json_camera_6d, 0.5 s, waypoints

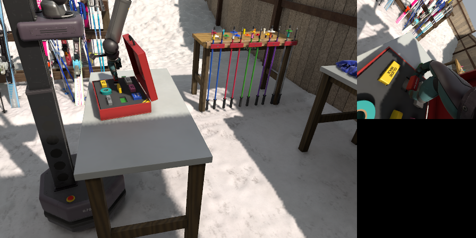R -367 -251 1497, 14 81 57, -36 -50 79, 39, tips 15 19 124, 24 73 125, 6 74 125, -10 43 55, -22 41 51. Base. Camera 1471, 3 -85 -52
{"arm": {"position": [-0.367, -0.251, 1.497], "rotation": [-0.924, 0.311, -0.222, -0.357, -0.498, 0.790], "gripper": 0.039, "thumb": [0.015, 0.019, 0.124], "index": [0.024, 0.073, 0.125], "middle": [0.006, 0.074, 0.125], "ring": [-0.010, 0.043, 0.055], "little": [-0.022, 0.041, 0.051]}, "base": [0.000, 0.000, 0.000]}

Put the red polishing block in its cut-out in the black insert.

{"arm": {"position": [-0.368, -0.240, 1.507], "rotation": [-0.920, 0.316, -0.230, -0.367, -0.495, 0.788], "gripper": 0.024, "thumb": [0.016, 0.036, 0.121], "index": [0.023, 0.065, 0.123], "middle": [0.006, 0.066, 0.123], "ring": [-0.010, 0.044, 0.055], "little": [-0.021, 0.041, 0.051]}, "base": [0.000, 0.000, 0.000]}
